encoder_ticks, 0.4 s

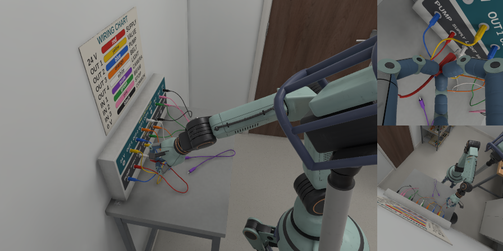R joints -32 -6 104 -38 39 112, 504 194 171, 65 4 -76, 40 -87 30, 6, tips 0 -10 133, 10 6 128, -8 7 133. Torso joints 89. Base. Camera 131 664 829, 35 -68 -64, -89 -45 -2
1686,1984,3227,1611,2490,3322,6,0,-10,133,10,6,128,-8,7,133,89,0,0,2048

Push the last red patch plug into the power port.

1717,2076,3130,1706,2420,3131,0,0,-5,128,8,5,127,1,0,126,89,0,0,2048
